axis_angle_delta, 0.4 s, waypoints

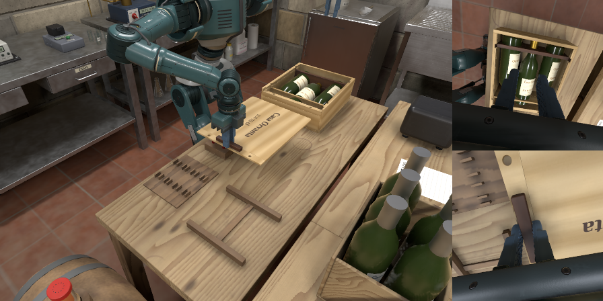R 398 -364 931, 0 0 -100, 0 100 0, 16. L 358 360 1166, -1 0 -100, 100 -1 -1, 26. Base. Camera 890 -970 1537, -49 60 -63, 77 64 0

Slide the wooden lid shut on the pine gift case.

right position: 0.0 0.0 0.0; rotation: 1.00 0.03 -0.02 0.7; gripper: 0.0
left position: 0.0 -0.1 0.0; rotation: -0.19 0.08 -0.98 0.1
base: -0.1 2.9 0.0
